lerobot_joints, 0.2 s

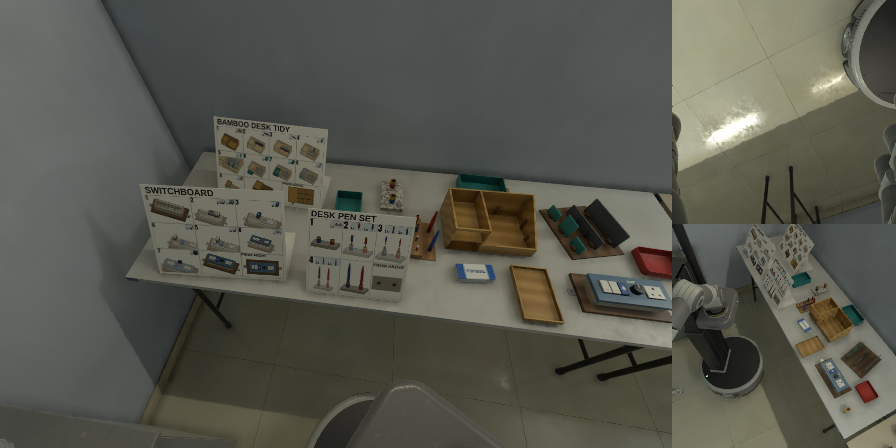R joints 72 37 -37 85 2 78 134, -19 -603 287, 1 0 -100, 0 100 0, 152, tips 0 -92 176, 30 90 178, 0 90 178, -30 90 178. Torso joints 775. Base. Head 38 53. Camera -4 202 876, 48 37 -80, 61 -79 0
{"j1.pos": 72.1, "j2.pos": 37.2, "j3.pos": -37.5, "j4.pos": 84.8, "j5.pos": 1.9, "j6.pos": 78.1, "j7.pos": 134.1, "grip.pos": 100, "thumb_x.pos": 0.0, "thumb_y.pos": -92.3, "thumb_z.pos": 176.1, "index_x.pos": 30.3, "index_y.pos": 90.1, "index_z.pos": 178.2, "middle_x.pos": 0.0, "middle_y.pos": 90.1, "middle_z.pos": 178.2, "ring_x.pos": -30.3, "ring_y.pos": 90.1, "ring_z.pos": 178.2, "t1.pos": 775.1, "forward.pos": 0.0, "left.pos": 0.0, "turn_left.pos": 0.0, "pan.pos": 38.0, "tilt.pos": 53.1}

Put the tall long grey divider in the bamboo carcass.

{"j1.pos": 71.8, "j2.pos": 37.2, "j3.pos": -37.6, "j4.pos": 84.9, "j5.pos": 1.7, "j6.pos": 78.0, "j7.pos": 134.4, "grip.pos": 100, "thumb_x.pos": 0.0, "thumb_y.pos": -92.3, "thumb_z.pos": 176.1, "index_x.pos": 30.3, "index_y.pos": 90.1, "index_z.pos": 178.2, "middle_x.pos": 0.0, "middle_y.pos": 90.1, "middle_z.pos": 178.2, "ring_x.pos": -30.3, "ring_y.pos": 90.1, "ring_z.pos": 178.2, "t1.pos": 775.1, "forward.pos": 23.0, "left.pos": -0.3, "turn_left.pos": -1.7, "pan.pos": 38.0, "tilt.pos": 53.0}
